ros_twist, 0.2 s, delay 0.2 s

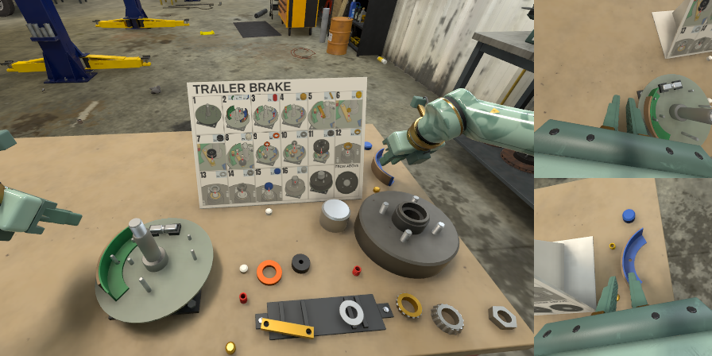R 619 -437 897, 49 -1 -87, -2 -100 0, 20. L 528 269 954, 44 -26 -86, -51 -86 -1, 13. Base. Head -12 42. Camera 182 -18 1300, 73 -15 -67, -21 -98 0

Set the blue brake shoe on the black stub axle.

right_twist: {linear: {x: 0.000, y: 0.000, z: 0.000}, angular: {x: 0.00, y: 0.00, z: 0.00}}
right_gripper: {position: 0.020}
left_twist: {linear: {x: 0.000, y: 0.000, z: 0.000}, angular: {x: 0.00, y: 0.00, z: 0.00}}
left_gripper: {position: 0.013}
cmd_vel: {linear: {x: 0.000, y: 0.000}, angular: {z: 0.00}}
head: {pan: 0.00, tilt: 0.00}
